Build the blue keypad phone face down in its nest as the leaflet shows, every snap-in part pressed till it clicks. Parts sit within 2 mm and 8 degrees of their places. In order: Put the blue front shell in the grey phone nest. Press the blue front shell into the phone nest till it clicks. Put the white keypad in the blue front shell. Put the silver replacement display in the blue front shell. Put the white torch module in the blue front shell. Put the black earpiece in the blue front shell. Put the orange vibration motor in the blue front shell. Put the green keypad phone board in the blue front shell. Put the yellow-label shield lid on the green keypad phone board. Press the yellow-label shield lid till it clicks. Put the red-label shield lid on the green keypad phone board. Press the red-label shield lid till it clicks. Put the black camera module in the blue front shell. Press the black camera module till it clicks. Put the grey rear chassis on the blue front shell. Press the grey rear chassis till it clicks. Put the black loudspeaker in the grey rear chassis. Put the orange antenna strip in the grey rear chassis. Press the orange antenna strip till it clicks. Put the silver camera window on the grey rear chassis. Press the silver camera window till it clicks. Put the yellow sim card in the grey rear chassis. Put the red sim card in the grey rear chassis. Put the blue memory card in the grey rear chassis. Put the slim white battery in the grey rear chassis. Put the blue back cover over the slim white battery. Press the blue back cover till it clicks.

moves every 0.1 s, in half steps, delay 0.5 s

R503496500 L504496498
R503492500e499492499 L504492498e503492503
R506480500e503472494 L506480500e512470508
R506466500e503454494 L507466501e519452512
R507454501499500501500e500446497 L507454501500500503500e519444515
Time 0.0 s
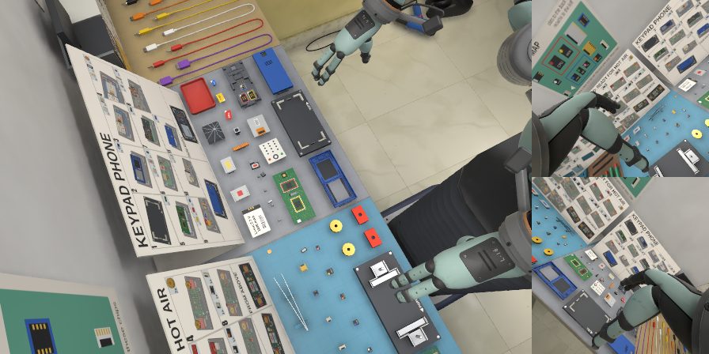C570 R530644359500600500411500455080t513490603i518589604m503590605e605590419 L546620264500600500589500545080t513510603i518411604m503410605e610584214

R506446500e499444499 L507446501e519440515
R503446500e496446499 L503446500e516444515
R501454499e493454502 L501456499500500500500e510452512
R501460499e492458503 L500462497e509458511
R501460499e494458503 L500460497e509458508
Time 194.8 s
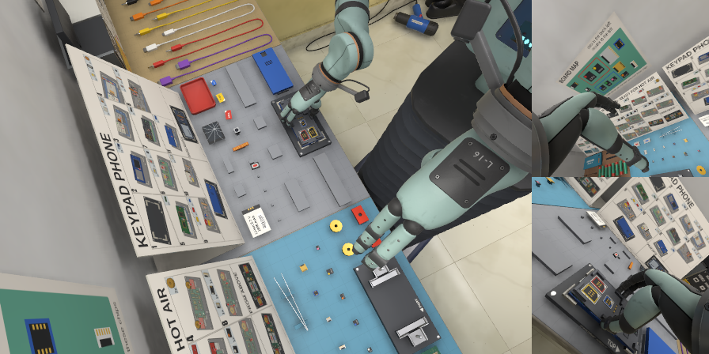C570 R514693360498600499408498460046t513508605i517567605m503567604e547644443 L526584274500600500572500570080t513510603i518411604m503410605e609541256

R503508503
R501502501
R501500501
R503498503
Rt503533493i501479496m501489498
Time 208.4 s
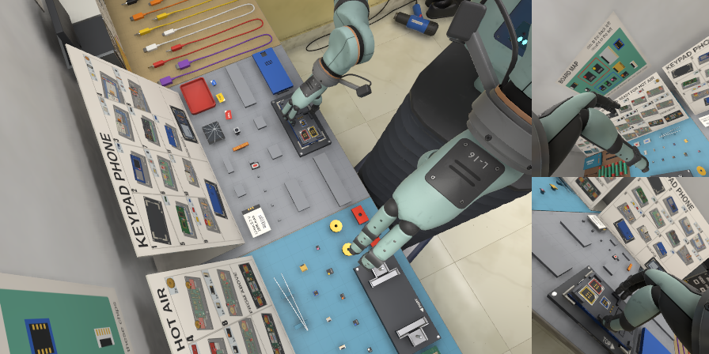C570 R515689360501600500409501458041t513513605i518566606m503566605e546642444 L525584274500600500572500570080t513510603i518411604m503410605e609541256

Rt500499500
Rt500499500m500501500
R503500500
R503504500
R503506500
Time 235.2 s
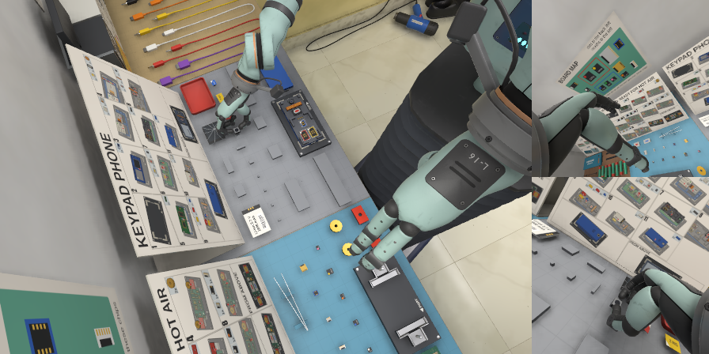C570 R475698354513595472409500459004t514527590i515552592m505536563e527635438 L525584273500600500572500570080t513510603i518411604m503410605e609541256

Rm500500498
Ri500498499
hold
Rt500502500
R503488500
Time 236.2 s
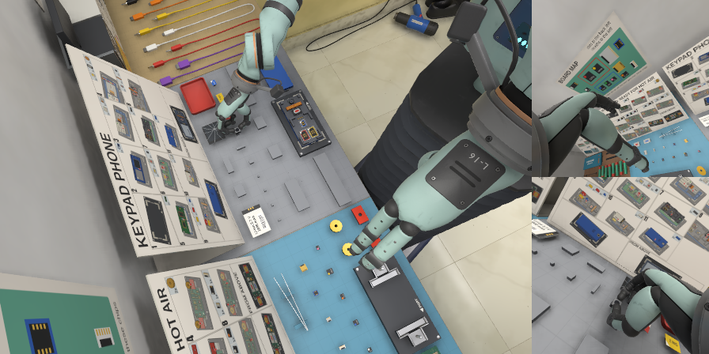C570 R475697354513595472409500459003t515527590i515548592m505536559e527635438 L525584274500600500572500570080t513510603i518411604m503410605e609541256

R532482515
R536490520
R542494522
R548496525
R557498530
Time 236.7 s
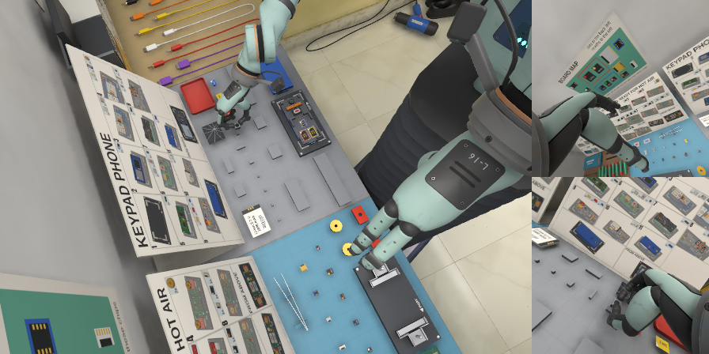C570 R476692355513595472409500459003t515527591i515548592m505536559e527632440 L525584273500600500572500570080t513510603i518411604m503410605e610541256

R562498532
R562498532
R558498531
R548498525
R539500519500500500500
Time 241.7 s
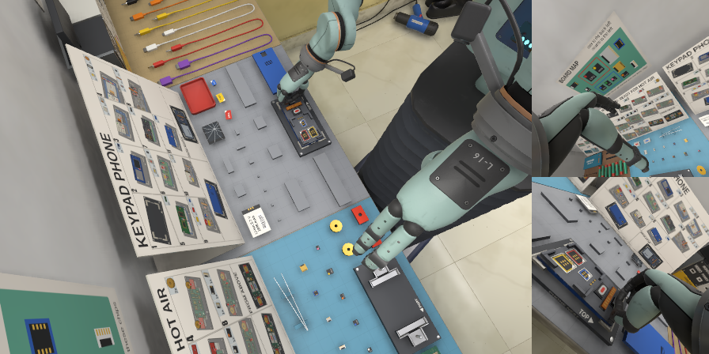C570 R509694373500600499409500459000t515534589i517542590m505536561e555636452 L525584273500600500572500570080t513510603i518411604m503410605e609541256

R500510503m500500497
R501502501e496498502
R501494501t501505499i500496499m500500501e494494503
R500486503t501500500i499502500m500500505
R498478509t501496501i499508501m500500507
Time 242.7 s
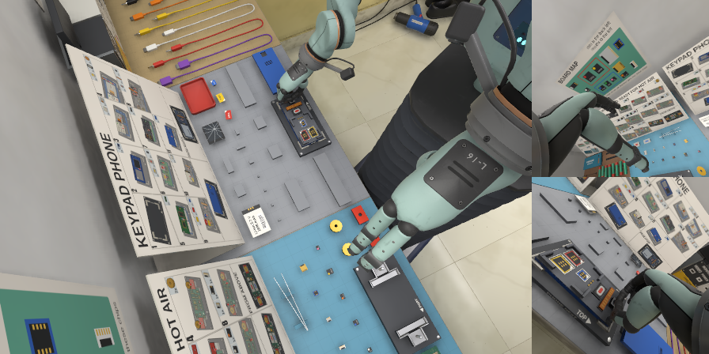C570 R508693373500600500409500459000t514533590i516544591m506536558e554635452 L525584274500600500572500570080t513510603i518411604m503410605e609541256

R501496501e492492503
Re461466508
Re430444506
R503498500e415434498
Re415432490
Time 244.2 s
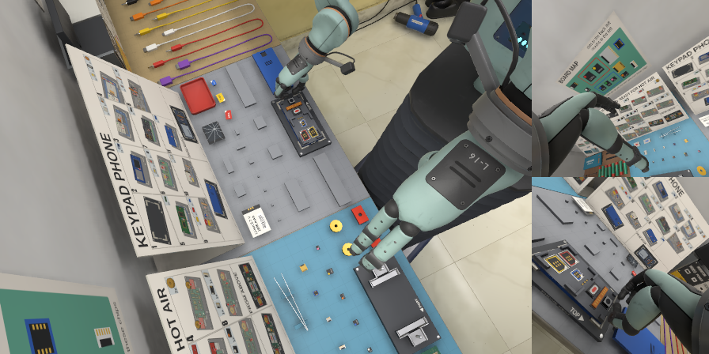C570 R508690375499600500409499458001t515529591i515550591m506536562e521608448 L525584273500600500572500570080t513510603i518411604m503410605e609541256

R432504503495428493500
R435502500494432495500
R436500499496436496500e458502448 Le500500500
R435502500498432493500e464526451
R435506503501430493500e462548444
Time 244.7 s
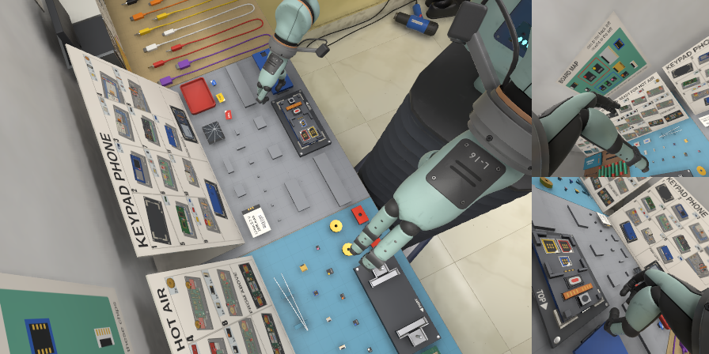C570 R495692375503600498436500423014t514520591i514559591m506536562e515594443 L525584274500600500572500570080t513510603i518411604m503410605e609541256

R435504503501430493500e460554428
R438500500503434494500e462556417
R453504498504450496500e472558426
R470502497503466497500e483544441
R489498498501482499500
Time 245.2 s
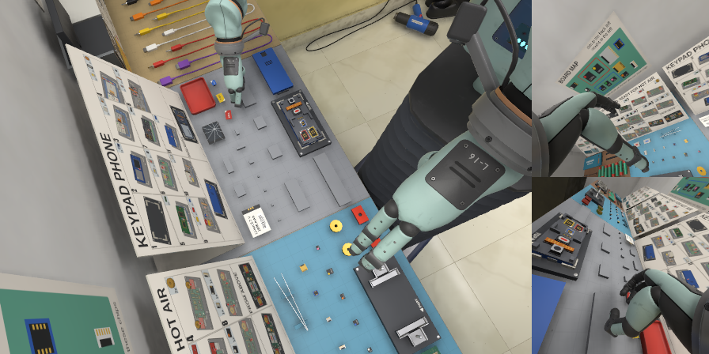C570 R476695376511599499497499400015t514520591i514559591m506536562e505593432 L525585273500600500572500570080t513510603i518411604m503410605e610541256

hold
hold
hold
R510506501500498500500
R516512503
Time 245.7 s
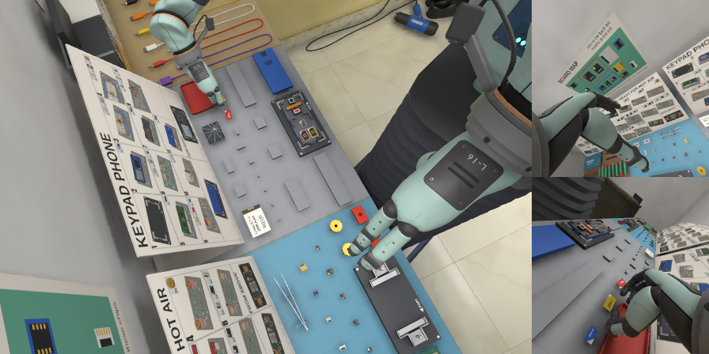C570 R462696377514599507543500410015t514520591i514559591m506536562e497607414 L525584273500600500572500570080t513510603i518411604m503410605e610541256

R511510502500498500500
R506506500
R504504501
hold
R503498500
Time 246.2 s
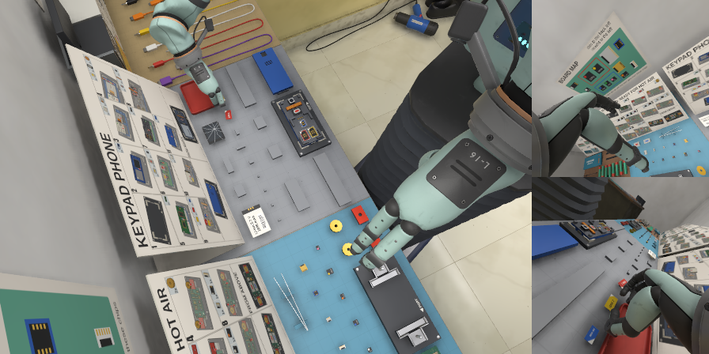C570 R464697377514599507545500411015t514520591i514559591m506536562e497608412 L525584274500600500572500570080t513510603i518411604m503410605e610541256

Rt501503500i500497500
Rt501505500i500495500
Ri500495500
Rt500502500
Rt500499499i500500499
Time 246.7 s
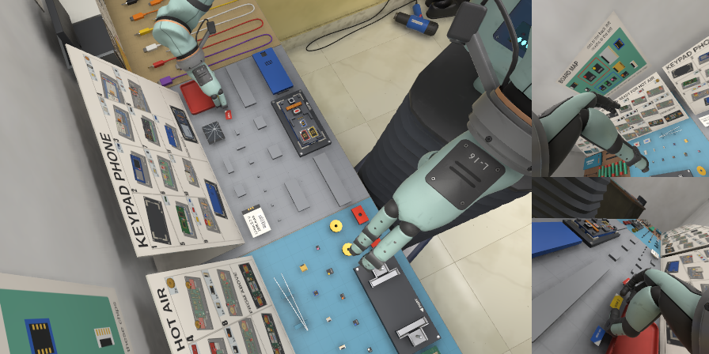C570 R464699378514599507546500411015t514520591i514559591m506536562e497609412 L525584273500600500572500570080t513510603i518411604m503410605e610541256

Rm500500499
hold
Ri500499500
hold
hold
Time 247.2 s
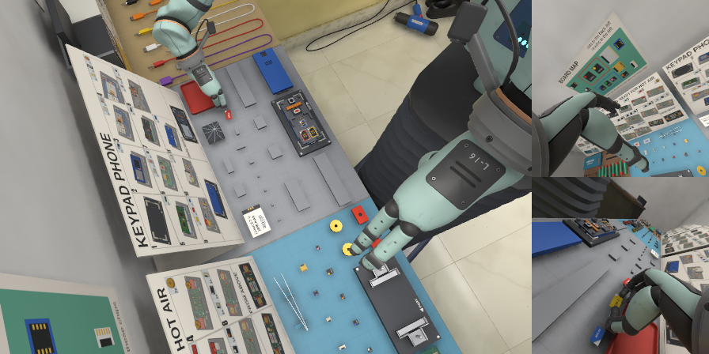C570 R464699378514599507546500411010t514523591i514555592m506536562e497609412 L525584273500600500572500570080t513510603i518411604m503410605e610541256

R503488500
R504480501
R506478500500504500500
R506478500500510500500
R507484501500518500500m500500499
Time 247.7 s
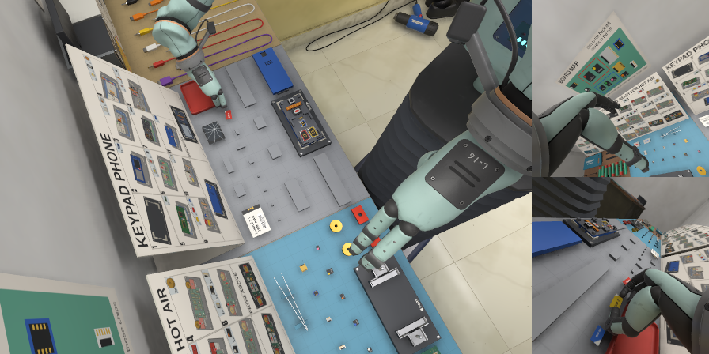C570 R464699378514599507546500411011t514522590i515555591m506536561e497609412 L525584274500600500572500570080t513510603i518411604m503410605e610541256

R509490502500522500500
R510494501500522500500
R510494501499524501500
R509494502499524501500
R509494502499524499500
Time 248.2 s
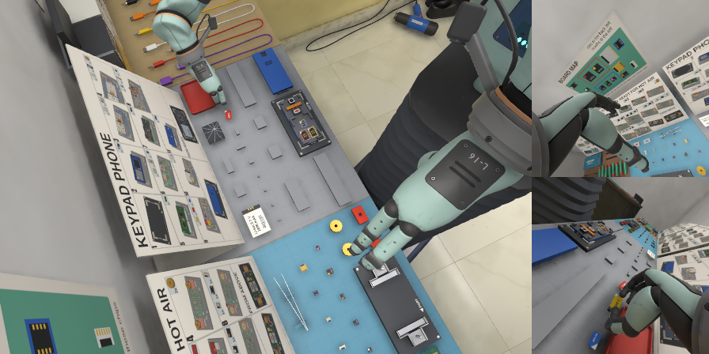C570 R465695378514599507541500409011t514522590i515555591m506536561e497606415 L525584273500600500572500570080t513510603i518411604m503410605e610541256

R510494501499524499500t500501500
R510496501500522500500
R509496502500522500500
R509496502500524500500
R510496501500524500500i500499500
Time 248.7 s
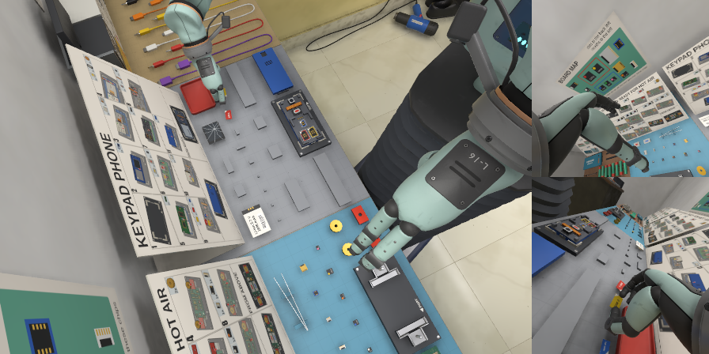C570 R466694378515599503519500402011t514522590i515555591m506536560e500602421 L525584274500600500572500570080t513510603i518411604m503410605e610541256

R510496501499524501500
R509494502499524501500
R511496502500522500500
R510496501500522500500
R507496501500524500500
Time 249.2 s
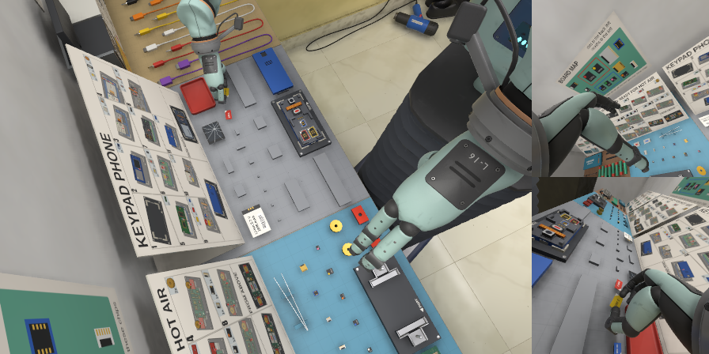C570 R468694378516599500496500400010t514522590i515555591m506536560e502598426 L525584273500600500572500570080t513510603i518411604m503410605e610541256

R509496502500524500500
R510496501500522500500
R510496501500522500500
R509496502500524500500
R509496502500524500500
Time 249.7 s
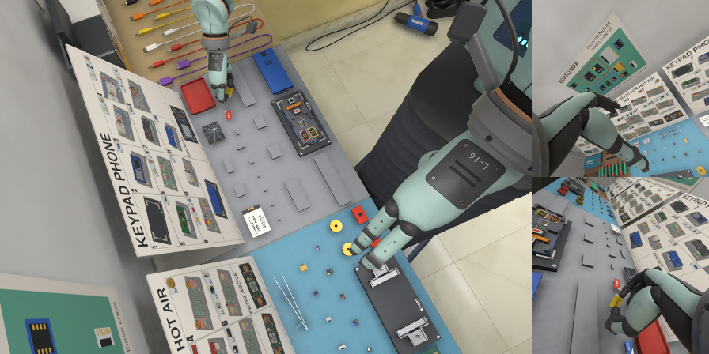C570 R470694378515599496474500403010t514522590i515554591m506536560e504595430 L525584274500600500572500570080t513510603i518411604m503410605e610541256

R510496501499522501500
R510496501499524501500
R510496501500524500500
R510496501500524500500
R509498502501522501500
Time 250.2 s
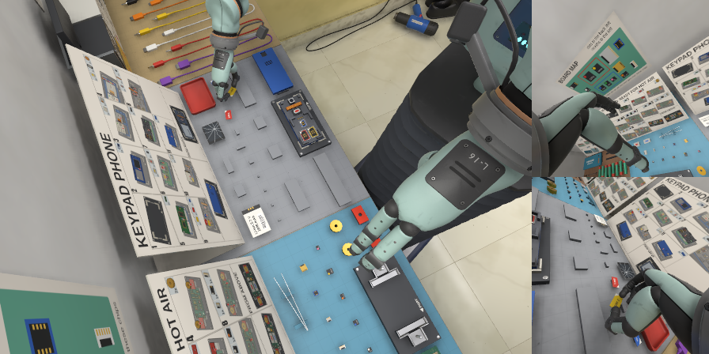C570 R472694379514599492451500413010t514523590i515554591m506536560e507593434 L525584273500600500572500570080t513510603i518411604m503410605e610541256

R509498502501522501500
R508496500499524501500
R510496501499524501500
R510498501500524500500
R510498501500524500500
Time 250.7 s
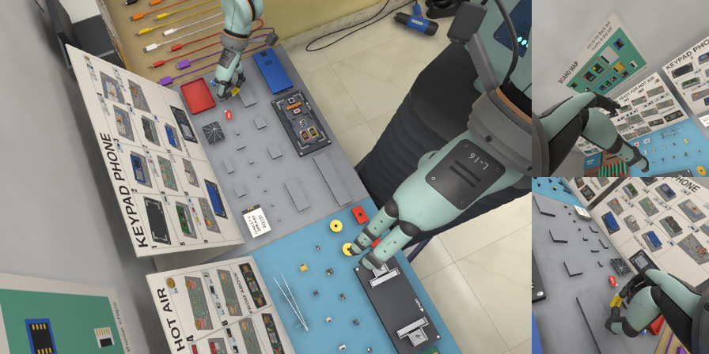C570 R474694379512599489434500425010t514523590i515554591m506536560e510593438 L525584273500600500572500570080t513510603i518411604m503410605e610541256

R510498501500522500500
R510498501500522500500
R510498501500524500500
R510498501500524500500
R509498502500524500500
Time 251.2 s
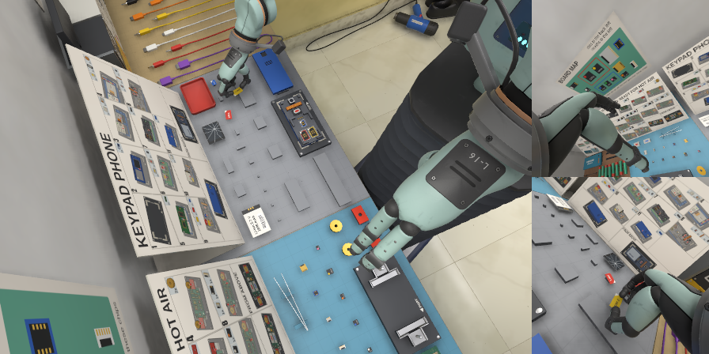C570 R475694379509599487419500442010t514523590i515554591m506536560e514596442 L525584274500600500572500570080t513510603i518411604m503410605e610541256

R510496501500522503500
R510498501500522503500
R510500501500524500500
R510500501500524500500
R510500501500524500500
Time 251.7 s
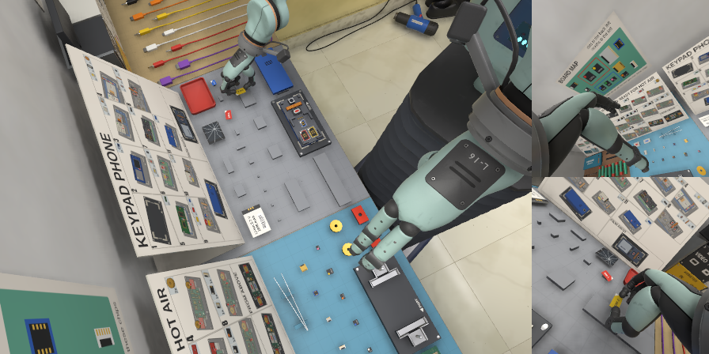C570 R477694380507599485408501462010t514523590i515554591m506536560e516599444 L525584273500600500572500570080t513510603i518411604m503410605e610541256

R507500501500524500500
R508502500500522500500e503522497
R510502501501520501500
R507500501501514501500
hold
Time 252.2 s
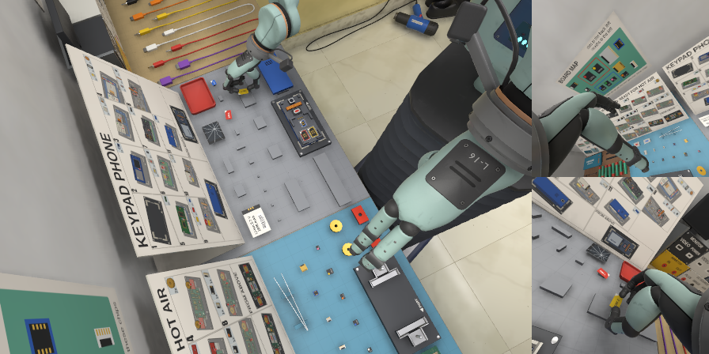C570 R479695380502599484401500486010t514523590i515554591m506536560e519605446 L525584273500600500572500570080t513510603i518411604m503410605e610541256

hold
R504502498500504500500
R506506500500508500500
R504502501500506500500
R503498500
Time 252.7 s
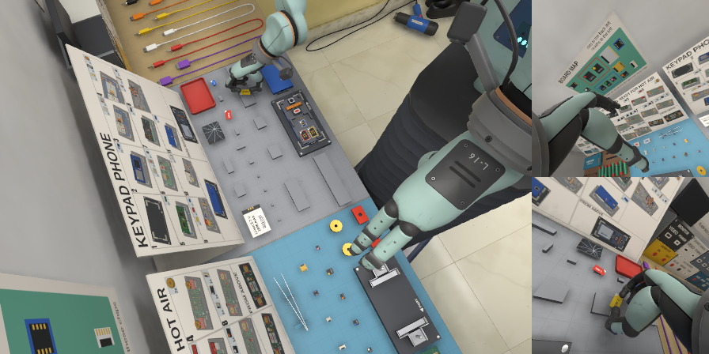C570 R480696380500599485400500501010t514523590i515554591m506536560e520610446 L525584273500600500572500570080t513510603i518411604m503410605e609541256

hold
hold
R503502500
R503504503501500501500
R503504503
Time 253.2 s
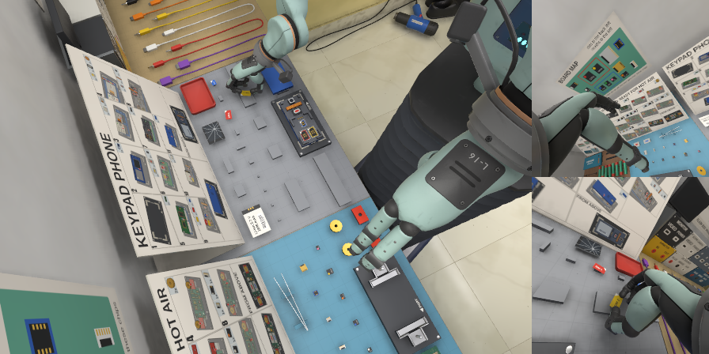C570 R481697380499599484400500505010t514523590i515554591m506536560e521612446 L525584273500600500572500570080t513510603i518411604m503410605e609541256

R503504500
Ri500501500m500500501
Rt500498500i500503500m500500502
Rt500497500i500504500
Ri500504500
Ri499504501
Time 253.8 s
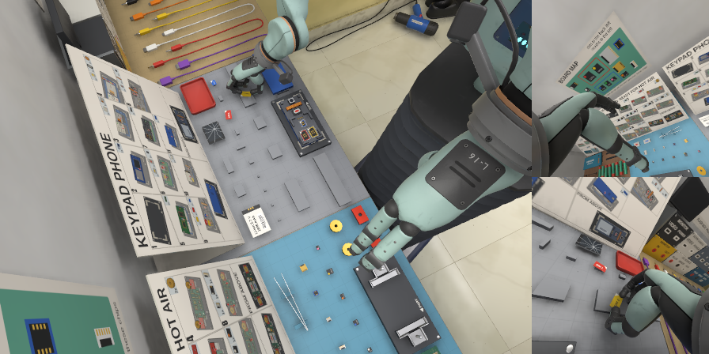C570 R481699381499599485400500505010t514523590i515554591m506536560e521613446 L525584273500600500572500570080t513510603i518411604m503410605e609541256

R503496503t500498501
R503490506
R502486507t500500501
R502484510t500501500i500499500
R503486511
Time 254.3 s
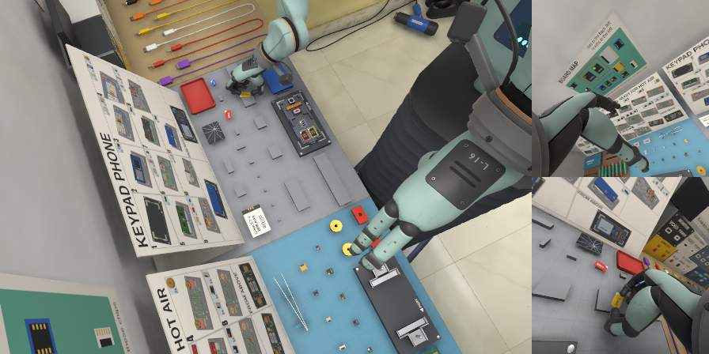C570 R481699380499599485400500505014t514520590i515558591m506536562e521614445 L525584273500600500572500570080t513510603i518411604m503410605e609541256

R505490507
hold
hold
hold
R500496500499484501500t500504500i501494500
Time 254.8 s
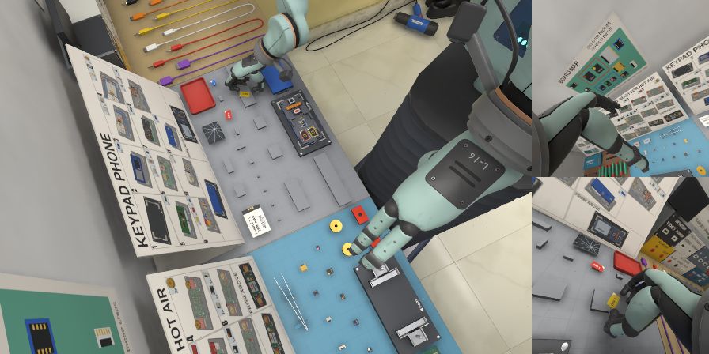C570 R481697382499599485400500505016t514519591i514560592m506536562e521611446 L525584274500600500572500570080t513510603i518411604m503410605e609541256

R499496499499466501500
R497496497500450500500t500504500
R494496497499438499500
R494496495499434499500t500502500
R496496496499432499500t500498499i500499499
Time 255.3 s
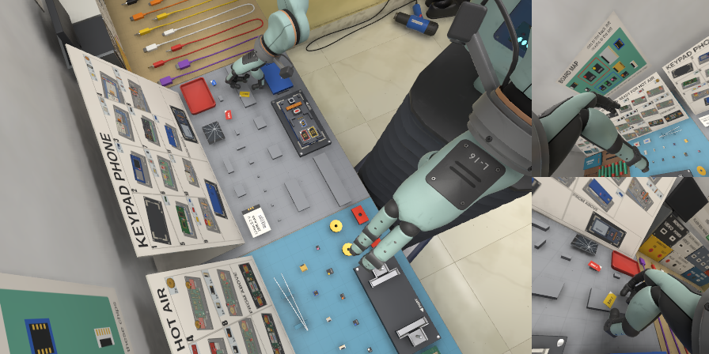C570 R481696383499599485400500503015t514520591i514559592m506536562e521610447 L525584273500600500572500570080t513510603i518411604m503410605e610541256

R496496496499432499500t501500500i500500499
R494496495499432499500t500501500
R493494493499432499500i500501500
R494492495499432499500e469492463 Le500500500
R494494497501432499500
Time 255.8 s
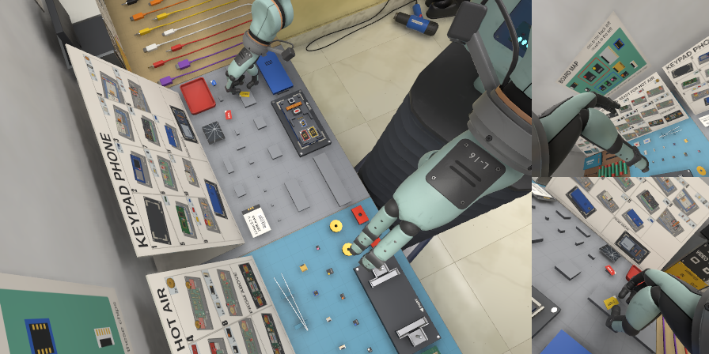C570 R479696382507599486412500452007t514525591i515553592m506536562e518600446 L525584274500600500572500570080t513510603i518411604m503410605e609541256

R497496497501434499500
R497496497501448499500
R500496497501464499500
R500496497500480500500
R501496499
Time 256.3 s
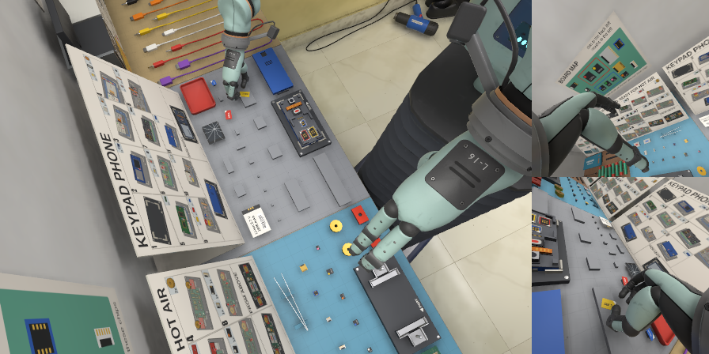C570 R477696380515599492460499408007t514525590i515554591m506536562e510595438 L525584273500600500572500570080t513510603i518411604m503410605e610541256

hold
hold
R507504501500504500500
R510512501
R508510500500502500500
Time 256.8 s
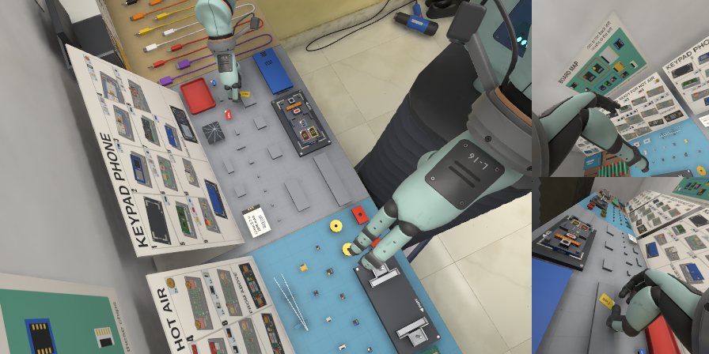C570 R476696380517598499495500400007t514525590i515554591m506536562e506598432 L525584273500600500572500570080t513510603i518411604m503410605e610541256

R506506500
R503504500
R503502500
hold
Rt500501500i500498500
Rt500504501i500496501
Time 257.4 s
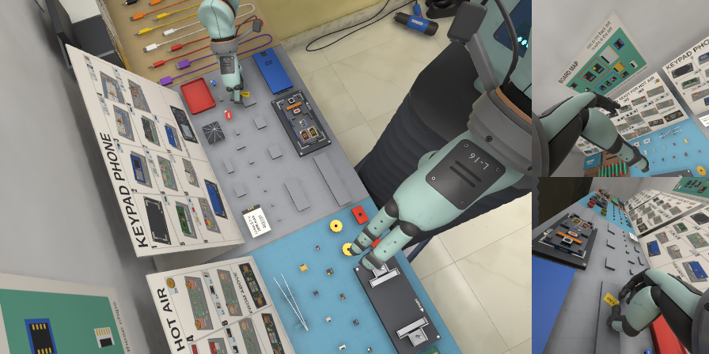C570 R478698380518598499493500400007t514525590i515554591m506536562e506600432 L525584274500600500572500570080t513510603i518411604m503410605e610541256

Ri500496501
Ri500495500
Rt500498500i500499500
Ri500499499m500500499
Rt500499499
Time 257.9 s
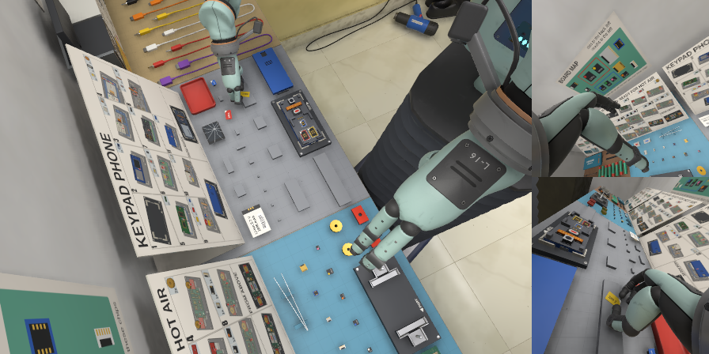C570 R478699380517598499493500400006t514526590i515553591m506536562e506601432 L525584274500600500572500570080t513510603i518411604m503410605e610541256

Ri500498500m500500498
Ri500498500
hold
Rt500501500
R503498503
R503492503
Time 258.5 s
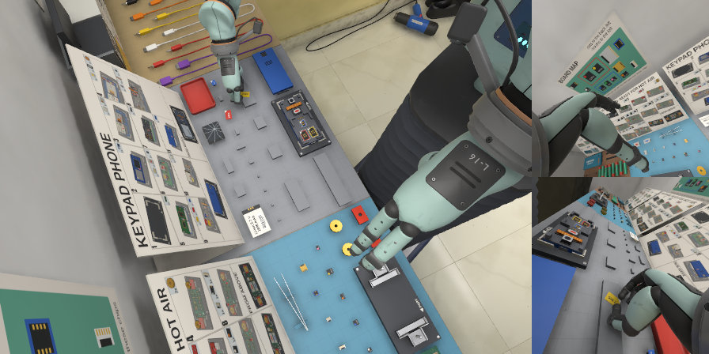C570 R478699380518598499493500400004t515527590i515551591m506536561e506601432 L525584273500600500572500570080t513510603i518411604m503410605e610541256

R504484501
R503476500
R503470500500502500500
R507464495500504500500
R511462494500506500500
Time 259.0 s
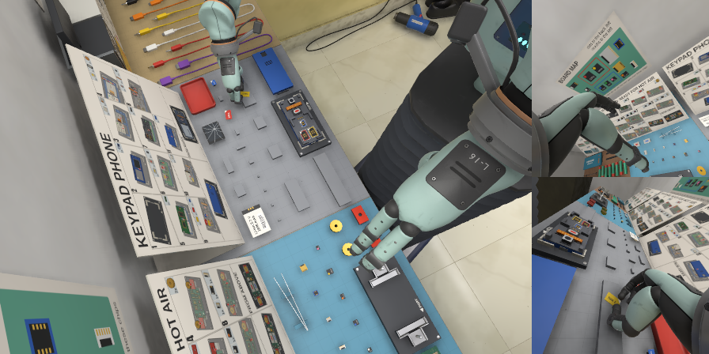C570 R478699380518598499493500400004t515526590i515550592m506536560e506601432 L525584273500600500572500570080t513510603i518411604m503410605e610541256

R519470491500510500500
R525480487500516500500
R526488486500518500500
R528492485499518499500
R528496485499518499500
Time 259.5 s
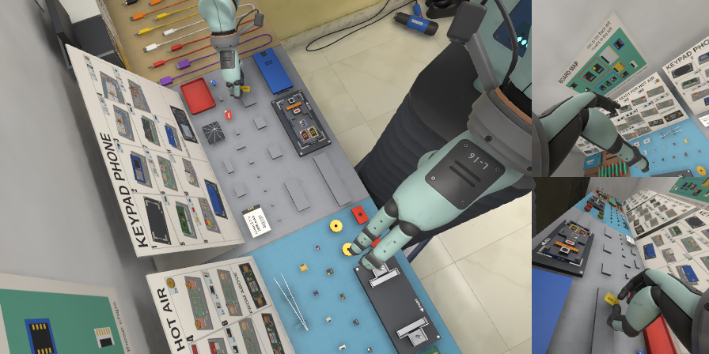C570 R478692380517598498491500400004t515526590i515550592m506536560e507595434 L525584273500600500572500570080t513510603i518411604m503410605e610541256

R528496485500518500500
R528496485500518500500
R528496485500518500500
R529496486500516500500
R528498487500516500500
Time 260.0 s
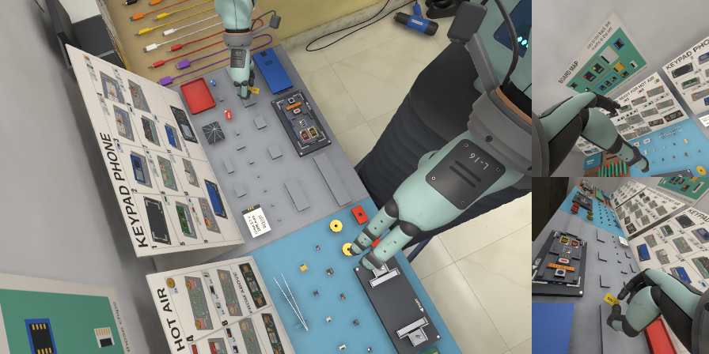C570 R484689376517598496476500403004t515526590i515550592m506536560e509589436 L525584274500600500572500570080t513510603i518411604m503410605e610541256

R526498486500518500500
R528496485499518501500
R528496485499518501500
R528496485500518500500
R528498485500518500500
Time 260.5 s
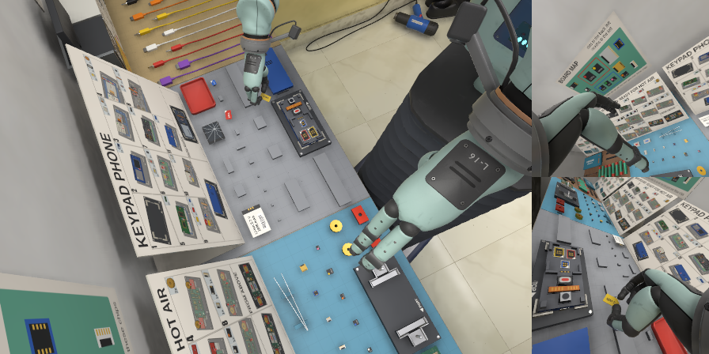C570 R491689372516598493460500408004t515526590i515550592m506536560e509587437 L525584273500600500572500570080t513510603i518411604m503410605e610541256

R528498485500518500500
R528496485500518500500
R528496485500518500500
R529496486500518500500
R529498486500518500500
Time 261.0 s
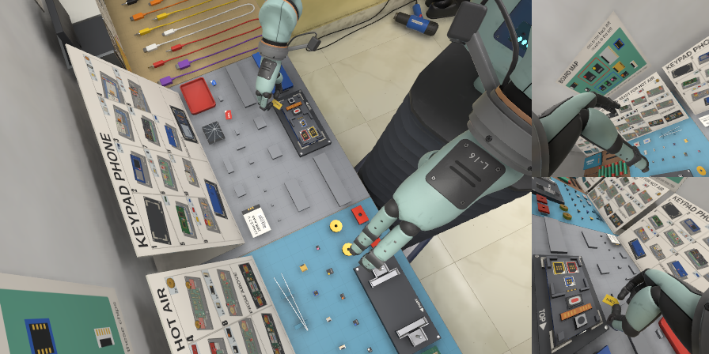C570 R498688367515598490444500417004t515526590i515550592m506536560e510589438 L525584274500600500572500570080t513510603i518411604m503410605e610541256

R528498485500518500500
R528496485500518500500
R528496485501518501500
R528498485501518501500e495532490
R528498485500518500500
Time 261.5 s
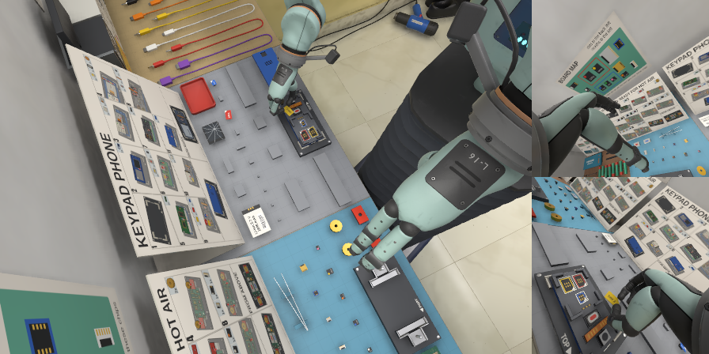C570 R505689363513598488430500428004t515527590i515550592m506536560e510593438 L525584273500600500572500570080t513510603i518411604m503410605e610541256

R528496485500518500500t500501500i500499499
R528498485499516501500
R528500485499516501500
R528504487500518500500i500499500
R525510487500516500500
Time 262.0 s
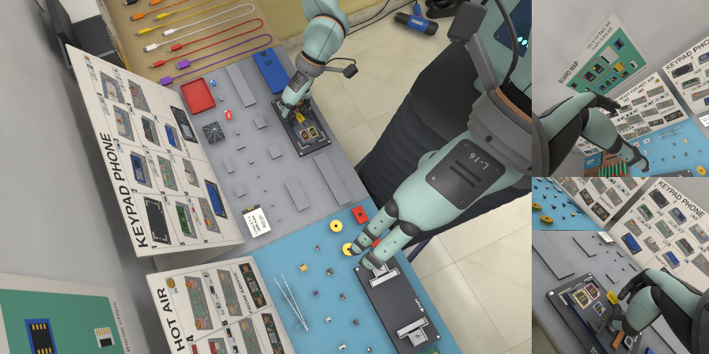C570 R512689359510599486419500441003t515527590i515549592m506536560e510601437 L525584273500600500572500570080t513510603i518411604m503410605e609541256

R518512489500510500500
R510510495500506500500
R506506500t500502500
hold
hold
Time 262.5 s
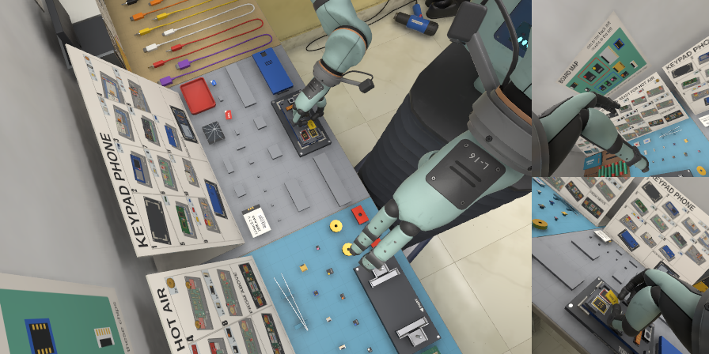C570 R519690355508598484410500456003t515527590i515549592m506536560e511613435 L525584274500600500572500570080t513510603i518411604m503410605e609541256

Rt500501499
R501498499503498503500i500498499
R501500499515492511500
R504504498526488519500
R504508498531486523500e496540466
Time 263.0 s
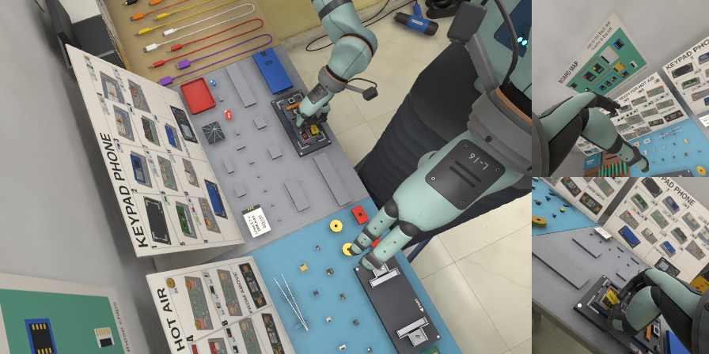C570 R520692354507598484409500459002t515528591i515549592m506536560e513619434 L525584274500600500572500570080t513510603i518411604m503410605e609541256

R503508497528486520500e497536468
R503504497516492512500
R503502500
R503500503501500501500
hold
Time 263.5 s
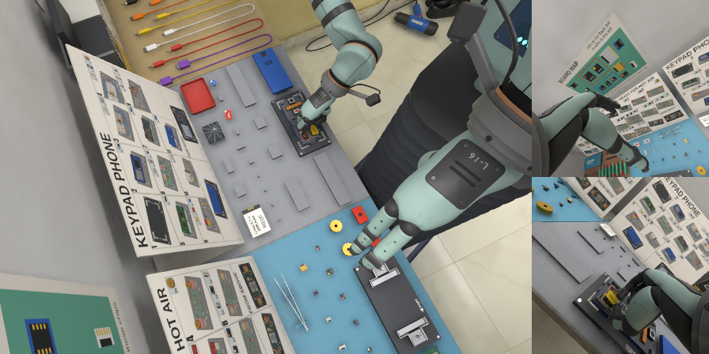C570 R520693354499600498412498453002t515527590i515549592m506536560e512623431 L525584274500600500572500570080t513510603i518411604m503410605e609541256

R504498498
Rt500501500
Rt501500500i500501500
Rt500498500i500504500m500500502
Rt500497500i499506500
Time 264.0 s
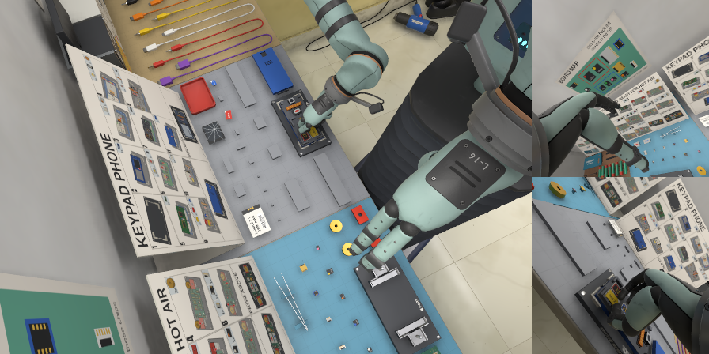C570 R520695354491599508414496448002t515528590i515548591m506536560e512629427 L525584274500600500572500570080t513510603i518411604m503410605e609541256

Rt499496500i499505500
hold
Rt500499500i500500501
Rt500502500i500498500
Rm500500499
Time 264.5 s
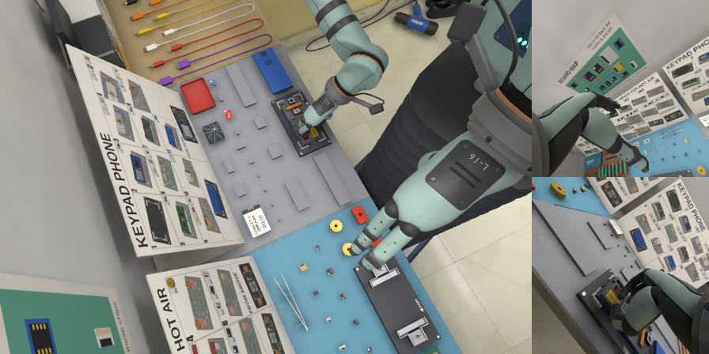C570 R520695354491599508414496448004t515527590i515551591m506536561e513629427 L525584273500600500572500570080t513510603i518411604m503410605e609541256

hold
Rm500500499
R503490503t500499500m499500501
R500484506t500499500i500499500m499500500
R499482507
